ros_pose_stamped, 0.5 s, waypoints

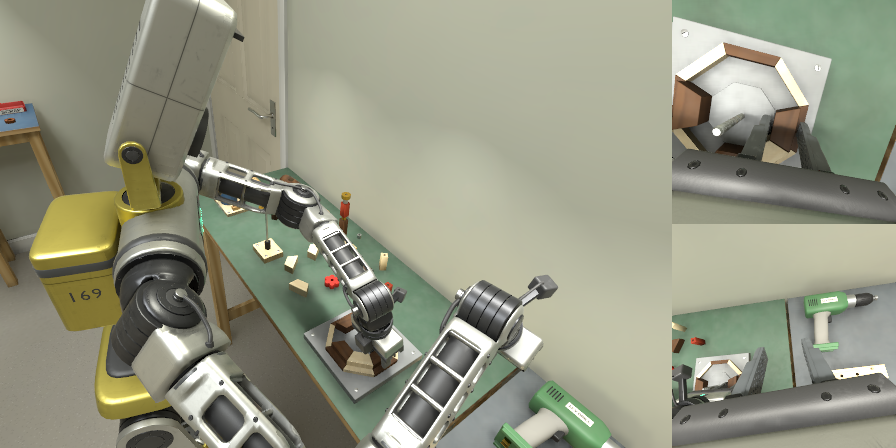R 550 -316 265, 57 24 -79, 39 -92 0, 46. L 439 -145 43, 23 8 -97, 30 -95 0, 36. Base. Camera 134 -601 780, 29 75 -59, 95 -32 7
right_pose: {position: {x: 0.5502, y: -0.3161, z: 0.2650}, orientation: {x: -0.926, y: -0.189, z: -0.320, w: 0.063}}
right_gripper: {position: 0.0462}
left_pose: {position: {x: 0.4385, y: -0.1445, z: 0.0430}, orientation: {x: -0.981, y: -0.151, z: -0.120, w: 0.020}}
left_gripper: {position: 0.0358}
base: {forward: 0.0000, left: 0.0000, turn_left: 0.000}

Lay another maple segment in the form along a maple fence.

right_pose: {position: {x: 0.5504, y: -0.3162, z: 0.2649}, orientation: {x: -0.926, y: -0.189, z: -0.320, w: 0.063}}
left_pose: {position: {x: 0.4523, y: -0.1355, z: 0.1138}, orientation: {x: -0.981, y: -0.153, z: -0.122, w: 0.016}}
left_gripper: {position: 0.0578}
base: {forward: -0.0003, left: 0.0001, turn_left: 0.000}
